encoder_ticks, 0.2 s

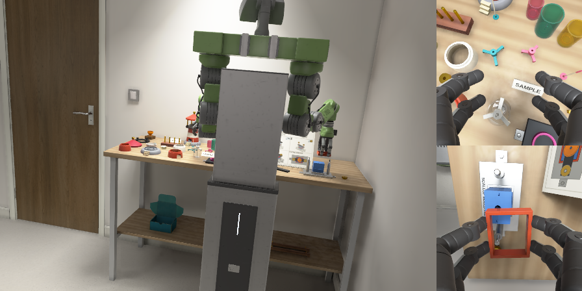R joints 24 -7 85 28 48 -132 21, 499 -387 129, 1 -1 -100, 100 5 1, 49, tips 18 -32 146, 18 33 146, -18 33 146, -18 -32 146. L joints 15 -23 69 71 31 -101 120, 567 330 149, 52 15 -84, 24 -97 -3, 64, tips 18 40 147, 18 -40 146, -18 -40 146, -18 40 147. Torso joints 816. Base. Camera -1416 -90 544, 96 15 -22, 17 -98 8
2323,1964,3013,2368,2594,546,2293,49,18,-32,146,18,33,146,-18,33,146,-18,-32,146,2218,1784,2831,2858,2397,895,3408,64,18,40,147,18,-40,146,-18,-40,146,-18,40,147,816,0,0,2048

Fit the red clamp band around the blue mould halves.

2311,1887,3046,2428,2628,499,2379,34,18,-6,136,18,-6,131,-18,-6,131,-18,6,131,2217,1780,2846,2846,2396,897,3408,65,18,40,147,18,-40,146,-18,-40,146,-18,40,147,814,0,0,2048
